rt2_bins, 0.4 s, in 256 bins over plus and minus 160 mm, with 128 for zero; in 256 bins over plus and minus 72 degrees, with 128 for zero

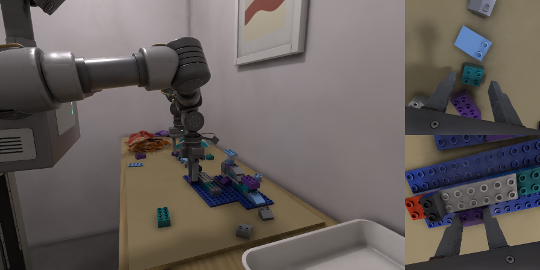R 520 -18 47, 0 0 -100, 9 -100 0, 31. L 549 287 59, 0 0 -100, -100 5 0, 50. Base. Camera 302 -756 361, 32 92 -20, 94 -33 -1

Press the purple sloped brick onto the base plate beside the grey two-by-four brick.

0 129 128 126 128 128 128 255 128 128 128 128 128 128 139 128 128 128
